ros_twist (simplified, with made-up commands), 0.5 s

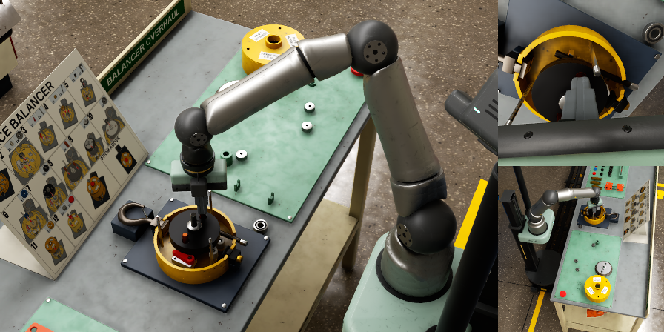R 486 124 1043, -3 6 -100, -89 -46 0, 0. Camera -28 951 2236, 29 -60 -74, -91 -42 -1

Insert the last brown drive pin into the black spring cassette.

twist: {linear: {x: 0.002, y: -0.004, z: 0.056}, angular: {x: 0.00, y: 0.00, z: 0.00}}
gripper: {position: 0.040}
